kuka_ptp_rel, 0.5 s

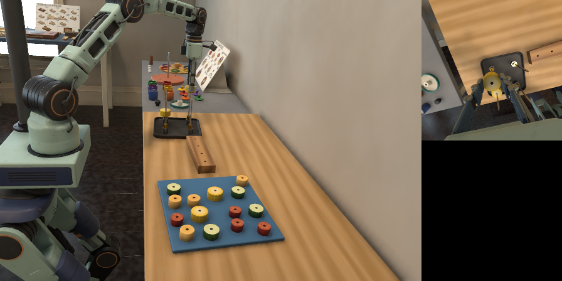R joints -47 44 -5 56 3 80 43, 474 441 185, 0 0 -100, 0 -100 0, 43. Torso joints 344. Base. Camera 278 -940 578, 20 89 -42, 98 -17 9

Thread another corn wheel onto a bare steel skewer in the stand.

PTP_REL {A1 0.03, A2 2.94, A3 0.36, A4 7.42, A5 0.09, A6 -10.35, A7 -0.22}
GRIP(35.9)
